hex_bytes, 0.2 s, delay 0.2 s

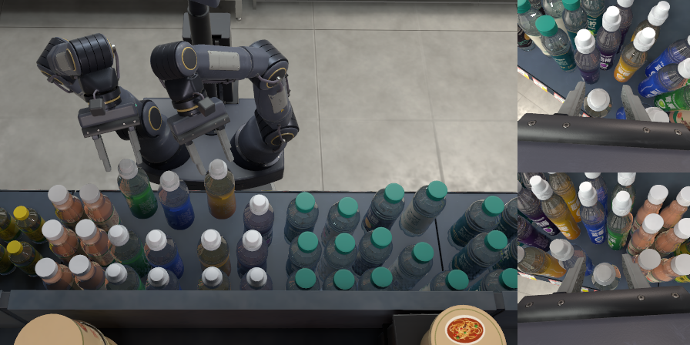R -264 1039 531, 19 76 -62, -96 0 -29, 53. L -75 1041 531, 32 76 -56, -87 0 -50, 53. Base. Camera 2553, 1 90 44, 100 -1 0

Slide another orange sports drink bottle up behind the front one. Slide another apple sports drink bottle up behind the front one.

94F8719207827F98A784794D8D19316EC85193D84C800800800
